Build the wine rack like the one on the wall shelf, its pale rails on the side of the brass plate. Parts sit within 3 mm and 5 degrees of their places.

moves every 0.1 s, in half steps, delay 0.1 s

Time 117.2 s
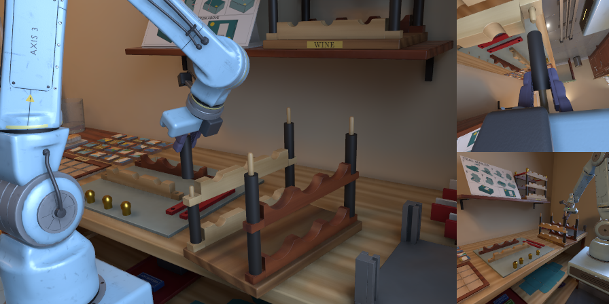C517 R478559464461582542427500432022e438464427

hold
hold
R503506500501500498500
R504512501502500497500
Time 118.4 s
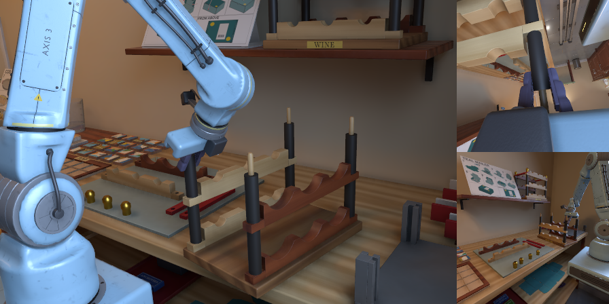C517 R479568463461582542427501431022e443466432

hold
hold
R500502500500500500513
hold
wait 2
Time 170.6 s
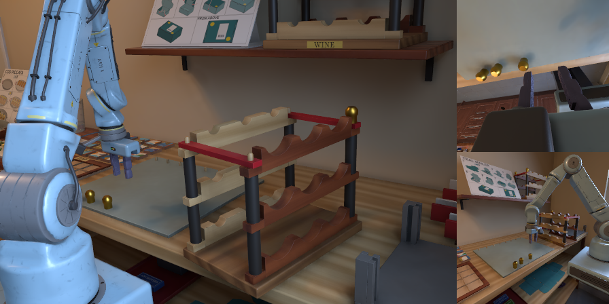C517 R421595525500600500579500438037e432480472

R444548510
R463532508
R480516503
hold
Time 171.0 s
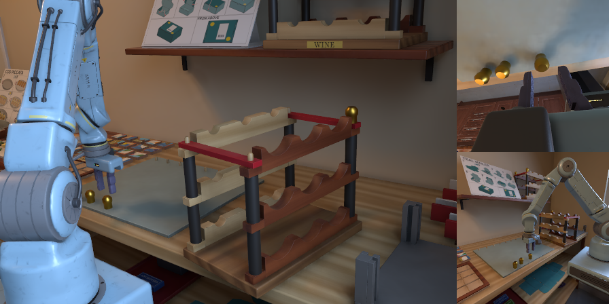C517 R410605527500600500580500439037e424486481

hold
hold
R503518500
R504538498
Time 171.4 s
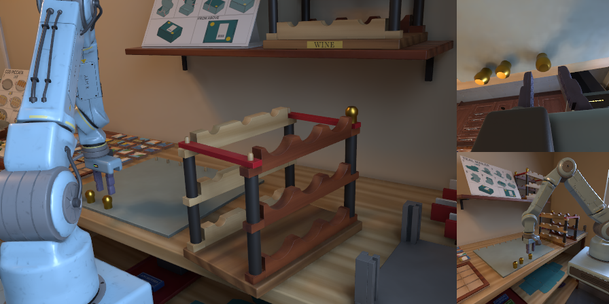C517 R410605527500600501580500439037e424487481

R505542496499500502500
R503536495
R504520498
R500506500
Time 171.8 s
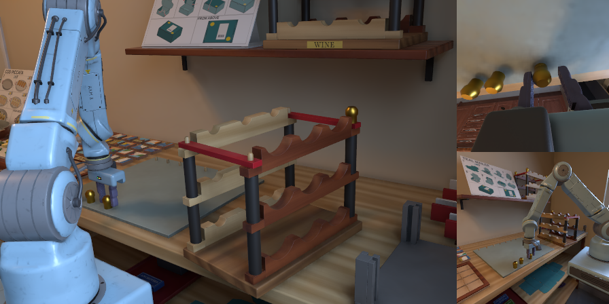C517 R411614526499600500580501439037e424491486

hold
R500500500500500500463
hold
hold
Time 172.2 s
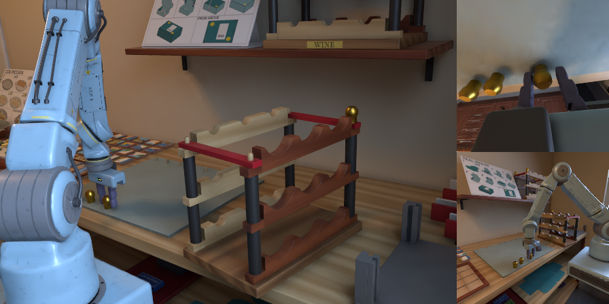C517 R411614526499600500580501439028e424492487

hold
hold
hold
R503496500
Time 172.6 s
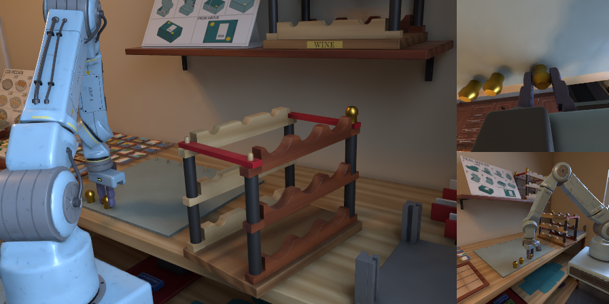C517 R411614526499600500580501439024e424492487

R514484498
R531468495
R555452492
R573442490
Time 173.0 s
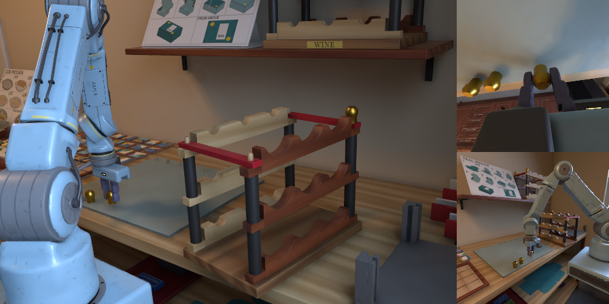C517 R416609525499600500580501439024e426489484

R584438488
R587438488
R587440488
R586440490498500499500
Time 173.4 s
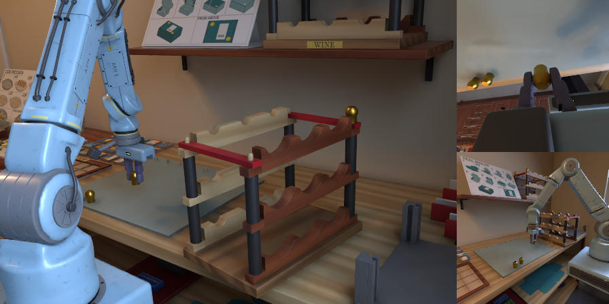C517 R435595523499600500580501440024e437481472

R587440491
R587442491
R590440490
R587442491
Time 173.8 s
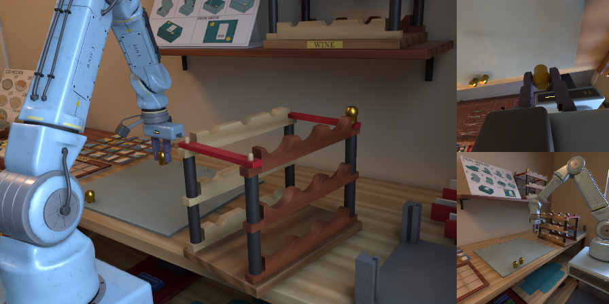C517 R454582521499600500580501440024e445476462

R588442494
R589442492
R589444492
R589444492
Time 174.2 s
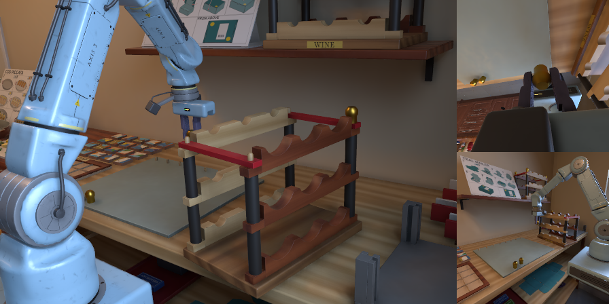C517 R474569519499600500580501440024e450474455

R591446493
R592448494
R594448495
R594450495
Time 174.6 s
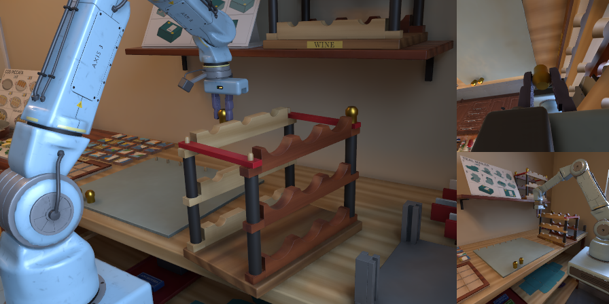C517 R494557518499600500580501440024e456475452

R598454493
R599462492
R600472490
R595484487
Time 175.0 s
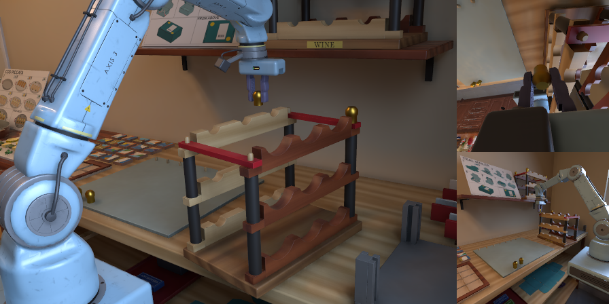C517 R516548517499600500580501440024e464480453

R574498486
R549506486
R523506492e518510495
Re509502494
